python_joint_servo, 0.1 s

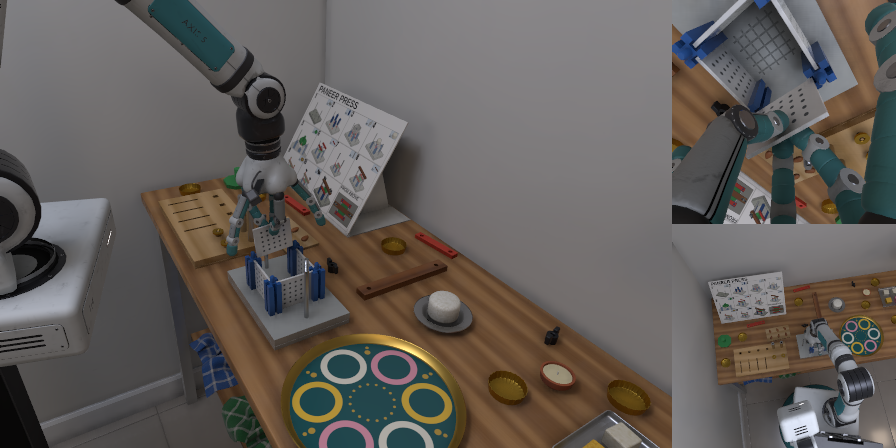R joints -20 6 129 2 40 -88, 443 148 967, 6 5 -100, -28 96 3, 2, tips 0 -7 146, 89 -29 145, 5 8 147, -7 8 147, -89 -29 145. Torso joints 665. Base. Camera 340 -638 1416, 24 84 -49, 96 -26 3
arm.servo_j([-0.351, 0.113, 2.249, 0.038, 0.707, -1.534])
arm.gripper.move(0.002)
arm.move_thumb(0.000, -0.007, 0.146)
arm.move_index(0.089, -0.029, 0.145)
arm.move_middle(0.005, 0.008, 0.147)
arm.move_ring(-0.007, 0.008, 0.147)
arm.move_little(-0.089, -0.029, 0.145)
torso.move(0.665)
base.move(0.000, 0.000, 0.000)

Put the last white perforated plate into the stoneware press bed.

arm.servo_j([-0.351, 0.118, 2.254, 0.039, 0.695, -1.534])
arm.gripper.move(0.000)
arm.move_thumb(-0.001, 0.002, 0.140)
arm.move_middle(-0.004, -0.003, 0.138)
arm.move_ring(0.001, -0.002, 0.141)
arm.move_little(-0.089, -0.029, 0.146)
